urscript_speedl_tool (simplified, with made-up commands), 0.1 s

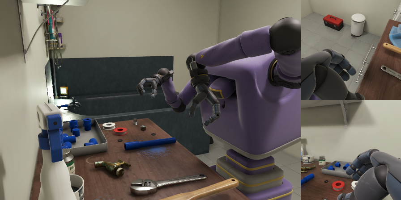R -13 220 1038, -3 65 -76, -88 -38 -29, 38, tips 17 14 105, 26 68 107, 7 68 107. L 159 227 709, -49 77 -40, -87 -39 32, 37, tips 17 -14 106, 26 -67 106, 7 -67 106. Camera 1172, 0 23 97, 100 0 0

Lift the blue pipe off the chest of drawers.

right: speedl(in_tool([0.025, 0.009, 0.028, 0.01, -0.16, -0.44]), a=5)
right: rq_move(125)
right: set_thumb([0.000, 0.000, 0.000])
right: set_index([0.000, 0.000, 0.000])
right: set_middle([0.000, 0.000, 0.000])
left: speedl(in_tool([-0.016, 0.052, 0.010, 0.14, -0.10, -0.67]), a=5)
left: rq_move(134)
left: set_thumb([0.000, 0.000, 0.000])
left: set_index([0.000, 0.000, 0.000])
left: set_middle([0.000, 0.000, 0.000])
